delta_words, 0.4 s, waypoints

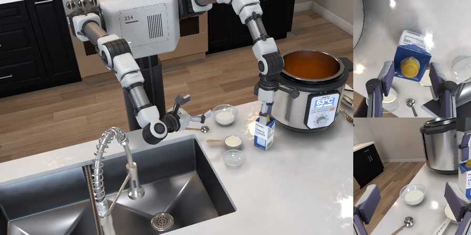R 30 838 1163, 70 5 71, 69 19 -69, 92. L 271 899 1159, 0 100 0, -46 0 -89, 53. Camera 1041, -4 61 79, 100 6 0

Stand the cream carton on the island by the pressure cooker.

R right 0 L up 2 tipaway 0 close 1
